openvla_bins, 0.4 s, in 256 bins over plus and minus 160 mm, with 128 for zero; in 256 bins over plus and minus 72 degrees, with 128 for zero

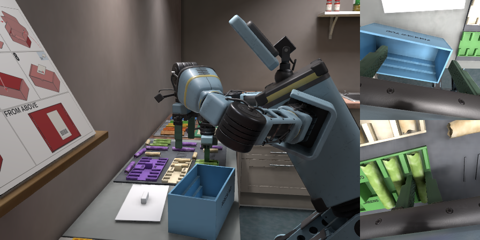R 118 179 1530, 0 98 21, 14 -21 97, 19. L 17 62 1106, 0 98 21, 34 -20 92, 110. Base. Camera 519, 0 -98 -21

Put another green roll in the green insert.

128 128 128 128 128 128 59 128 128 128 128 128 128 255 128 128 128
